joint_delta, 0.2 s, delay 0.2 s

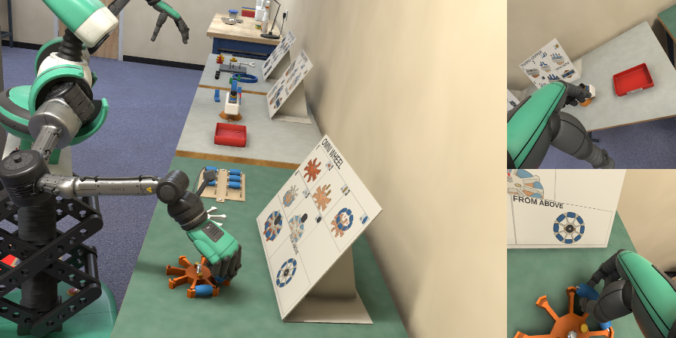R joints 138 119 -111 90 70 -63 25, 361 -703 42, 17 16 -97, 66 -75 -1, 8, tips 16 30 124, 15 61 125, 7 45 63, -11 43 56, -22 41 51. L joints 121 75 -58 111 92 -107 35, 420 328 348, 0 0 -100, -100 0 0, 96, tips 15 12 123, 21 -106 124, 4 -106 125, -13 -107 122, -28 -104 102. Torso joints 190. Base. Camera 43 -1565 663, 35 86 -38, 94 -33 13

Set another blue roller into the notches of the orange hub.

R496501497505490503511492t501514496i502486495m500500500r500500500l501499501 B500500500
